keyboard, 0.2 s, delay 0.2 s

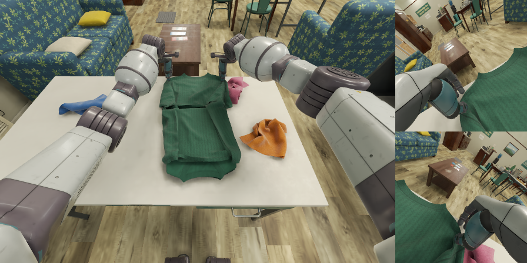R 149 587 819, 0 100 -5, 1 5 100, 24, tips 21 35 153, 30 81 155, 6 78 154. L -172 580 813, 0 100 -5, 0 -5 -100, 24, tips 21 -36 153, 30 -81 154, 6 -79 154. Base. Head 0 55. Camera 1421, 0 82 57, 100 0 0

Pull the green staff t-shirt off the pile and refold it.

R> r4 L> a1 r4
